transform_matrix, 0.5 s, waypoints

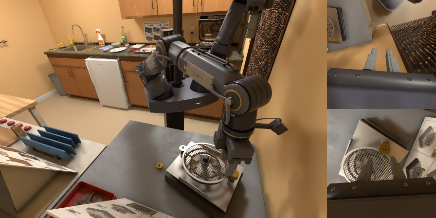R 659 -71 159, 0 0 -100, 96 -28 0, 38. L 362 160 442, 0 0 -100, -61 79 0, 20. Base. Camera 884 -286 539, -82 15 -56, 22 97 -6
right matrix: 0.278 0.961 0.004 0.659 0.961 -0.278 0.002 -0.071 0.003 0.003 -1.000 0.159; gripper: 0.038
left matrix: -0.791 -0.612 0.004 0.362 -0.612 0.791 0.004 0.160 -0.005 0.000 -1.000 0.442; gripper: 0.020
base: 0.000 0.000 0.000

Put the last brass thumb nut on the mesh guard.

right matrix: -0.291 0.957 0.001 0.539 0.957 0.291 0.004 -0.212 0.003 0.002 -1.000 0.152
left matrix: -0.791 -0.612 0.005 0.362 -0.612 0.791 0.005 0.159 -0.007 0.001 -1.000 0.442
